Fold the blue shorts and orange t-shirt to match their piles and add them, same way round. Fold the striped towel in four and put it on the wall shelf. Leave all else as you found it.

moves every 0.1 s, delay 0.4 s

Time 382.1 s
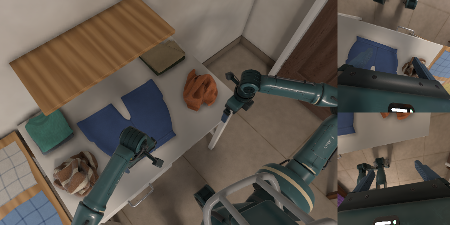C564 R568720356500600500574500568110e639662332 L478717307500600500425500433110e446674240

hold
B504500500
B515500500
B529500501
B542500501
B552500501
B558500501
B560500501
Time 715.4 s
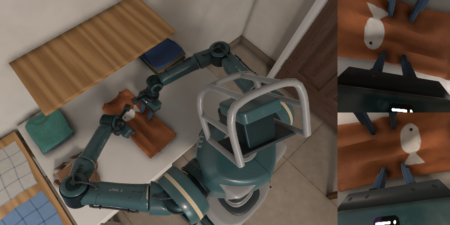C564 R476775377475594476429500571036e557704415 L458773360524594525571501429037e432696277

hold
R500505500500500500495 L500504499499500500496
hold
hold
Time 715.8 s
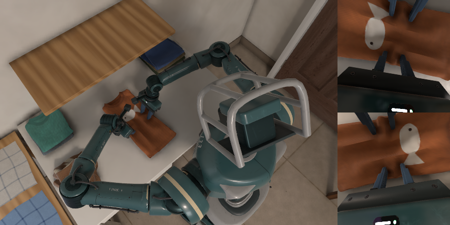C564 R475775377475594476429500571032e557704415 L458773360524594525571500430032e432696277

hold
R501504500500500499496 L501505499500500500495
hold
R500505500500500499495 L500504499499500499496
hold
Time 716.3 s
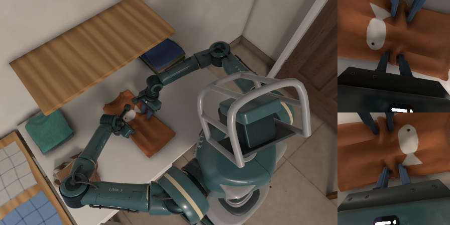C564 R475775377475594476429500571028e557704415 L458773360524594524571500430028e432696277

R501505500500500500496 L500505500499500500495
hold
R501505500500499499492 L500504499500500500492
R501505500500499499492 L500504499500500500492
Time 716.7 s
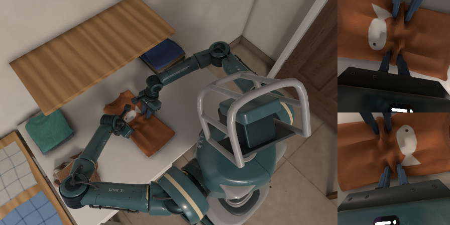C564 R475775377476594476430500571020e557704415 L458773360524594525571500430020e432696277

L500505499
hold
hold
L500504499
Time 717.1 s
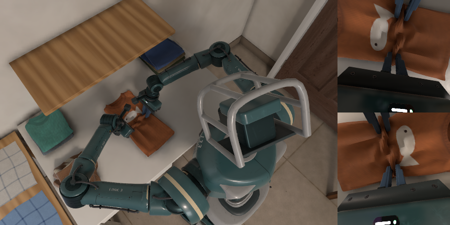C564 R475775377475594476429500570009e557704415 L458773360524594525571501430009e432696277

hold
hold
hold
L500505500
hold
L500504499
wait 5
L500505500
hold
L500504499
hold
hold
hold
hold
L500505500
hold
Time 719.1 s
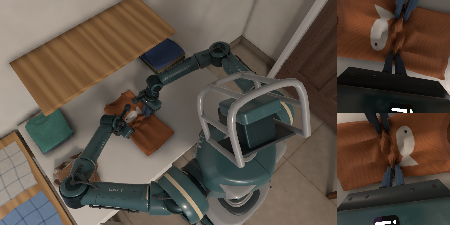C564 R475775377475594476429500570009e557704415 L458773360523594525571501430009e432696277

L500504499
hold
hold
hold
L500505500
hold
hold
L500504499
hold
hold
L500505500
hold
L500504499
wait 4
L500505500
hold
L500504499
hold
hold
hold
L500505500
hold
hold
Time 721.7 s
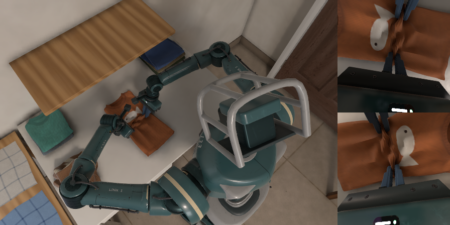C564 R475775377475594476429500570009e557704415 L458773360523594525571501430009e432696277

L500504499
hold
hold
hold
L500505500
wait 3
R501499500 L499498499499501499500
R502491501500501499500 L498490498
R503480501501501499500 L498480498
R503471501502500500500 L499471498501501501500
R502468501503500502500 L499468498502501502500
R502468501504501504500 L499468499504501504500
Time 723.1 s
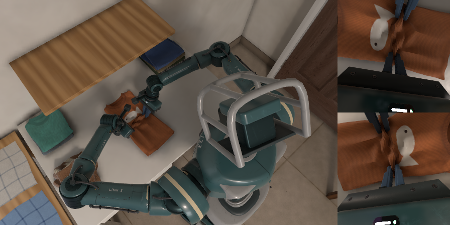C564 R476774377476594476429500570008e557703415 L458772360524594524571500429008e432695276

R501468500506501506500e509477504 L499469499506501506500
R502469499507501507500e509475503 L500469500507501507500
R501470499507501508500e509476502 L500470500508500507500
R500471499508501508500e508478501 L499471499508500508500
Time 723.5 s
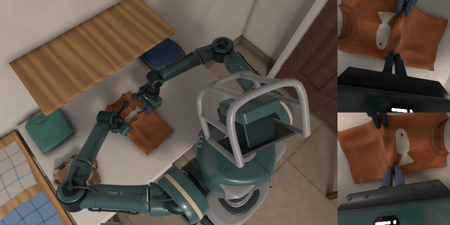C564 R477762378474594479430496571008e560696417 L457760359522594526570503429008e432690272

R500471499509501509500 L499471499509501509500
R501471499510500510500 L499471500510501509500
R500472499511500510500 L499472500511501510500e504491484
R499473499512501511500 L499473500511501511500
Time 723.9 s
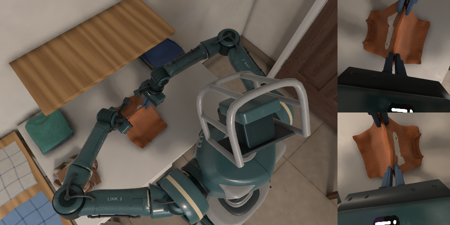C564 R477748378463592489432481571008e563685418 L457747359513592536568518429008e432685265

R498475500511501511500 L498476500511501511500
R497478501511501510500 L496478501511501510500
R495480500511500510500 L494479500511501510500
R492480498511500510500 L492480499511501510500
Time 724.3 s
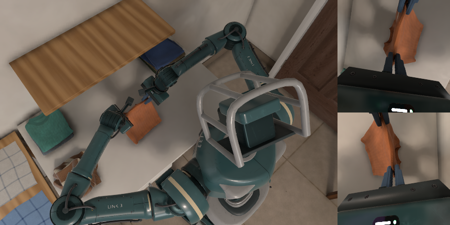C564 R477736377450587504437461567008e566677417 L457734358500587550563539433008e434682258

R490481497511501510500 L490482498511500510500
R489482496511501510500 L488483498511500510500
R488483497511501510500 L488483497511501510500
R488484497511500510500e489491491 L488484497510501510500
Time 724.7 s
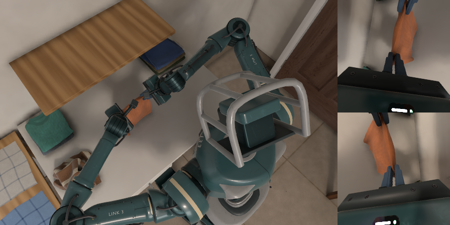C564 R475726377437576518445441559008e565672415 L455724358488576564554559440008e435683251

R488485496511500510500e488492490 L487485498510501510500
R488485497511501510500e487494490 L486486499511501509500
R487486498511501510500e487496490 L486487499511501509500
R486487499510501510500e487497490 L486487500511501509500
